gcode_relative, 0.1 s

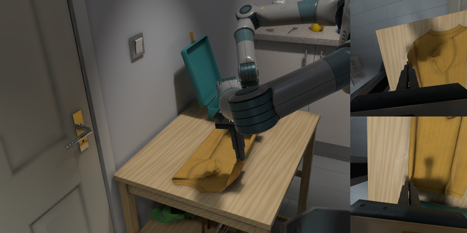R 407 -69 50, -16 4 -99, 95 -26 -17, 4. L 445 224 108, -16 4 -99, 95 -25 -17, 3. Base. Camera 343 1317 858, 26 -85 -47, -96 -25 -7

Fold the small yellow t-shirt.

T1 G91 G1 X5.1 Y-1.1 Z1.2 A0.2 B1.2 C0.0 S4.3
T2 G91 G1 X12.5 Y-3.1 Z3.4 A0.3 B0.9 C0.0 S3.8
